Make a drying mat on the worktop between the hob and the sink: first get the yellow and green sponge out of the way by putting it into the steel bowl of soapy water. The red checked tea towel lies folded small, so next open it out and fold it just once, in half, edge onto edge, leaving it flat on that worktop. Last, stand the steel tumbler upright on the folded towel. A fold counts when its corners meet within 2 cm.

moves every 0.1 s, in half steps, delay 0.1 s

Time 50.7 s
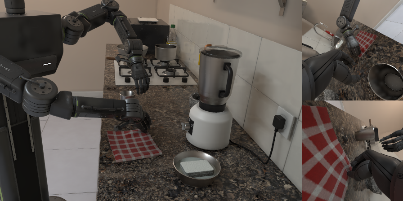C523 R500637493548586520476491597002t513532604i518547605m504546605r490542603l477544592e420582438 L491609531513599503477500597030t513482604i518440605m504439605r490439602l476437592e447532609

Rl500499500
Ri500499500r500499500
hold
hold
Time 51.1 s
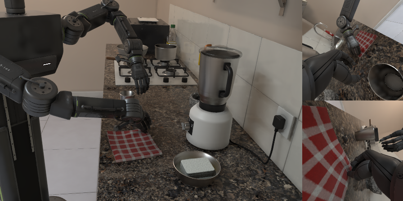C523 R500637493548586520476491597002t513532604i518547605m504546605r490541603l477543592e420582438 L491609531513599503477500597030t513482604i518440605m504439605r490439602l476437592e447532609

Rm500499500
hold
hold
Rl500499500
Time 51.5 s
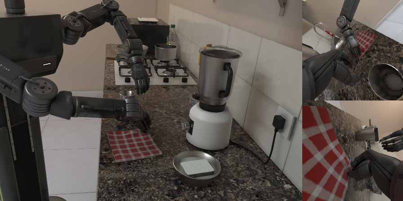C523 R500637493548586520476491597002t512532604i518547605m504546606r490541602l477543592e420582438 L491609531513599503477500597030t513482604i518440605m504439605r490439602l476437592e447532609

hold
hold
hold
hold
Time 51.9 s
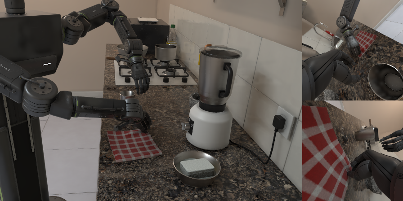C523 R500637493548586520476491597002t512532604i518547605m504546606r490541602l477542592e420582438 L491609531513599503477500597030t513482604i518440605m504439605r490439602l476437592e447532609

hold
hold
hold
hold
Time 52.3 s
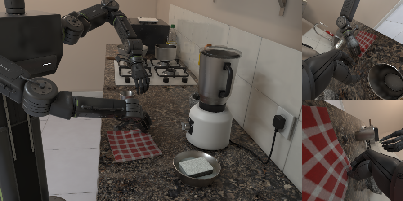C523 R500637493548586520476491597002t512532604i518547605m504546606r490541602l477542592e420582438 L491609531513599503477500597030t513482604i518440605m504439605r490439602l476437592e447532609

hold
hold
hold
hold
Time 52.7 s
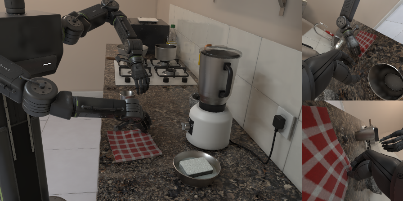C523 R500637493548586520476491597002t512532604i518547605m504546606r490541602l477542592e420582438 L491609531513599503477500597030t513482604i518440605m504439605r490439602l476437592e447532609

hold
hold
hold
hold
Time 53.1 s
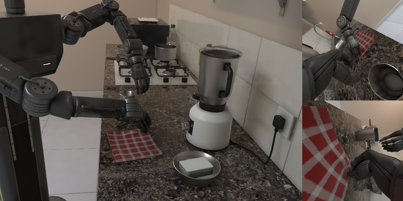C523 R500637493548586520476491597002t512532604i518547605m504546606r490541602l477542592e420582438 L491609531513599503477500597030t513482604i518440605m504439605r490439602l476437592e447532609

hold
R496498499
R496496499
hold
